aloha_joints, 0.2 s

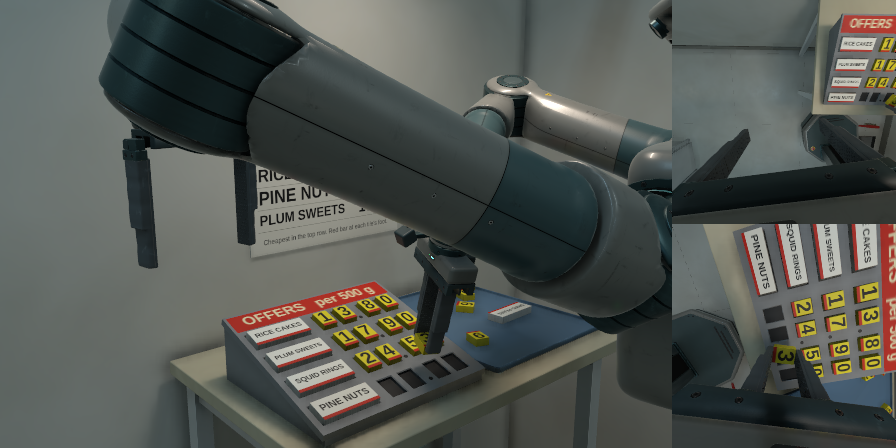R joints 109 11 -108 126 -96 77 56, 461 5 104, 25 -5 -97, 83 -50 24, 39. L joints 145 60 -125 105 118 -98 38, 500 418 335, 0 0 -100, 0 -100 0, 128. Torso joints 625. Base. Camera -121 850 510, 67 -72 -20, -73 -68 -2
[2.539, 1.055, -2.184, 1.832, 2.052, -1.717, 0.670, 1.00, 1.899, 0.186, -1.880, 2.205, -1.668, 1.336, 0.977, 0.30, 0.625, 0.000, 0.000, 0.000]

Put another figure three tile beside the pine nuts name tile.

[2.538, 1.054, -2.184, 1.832, 2.053, -1.715, 0.671, 1.00, 1.876, 0.019, -1.894, 2.087, -1.710, 1.328, 0.755, 0.26, 0.625, 0.000, 0.000, 0.000]
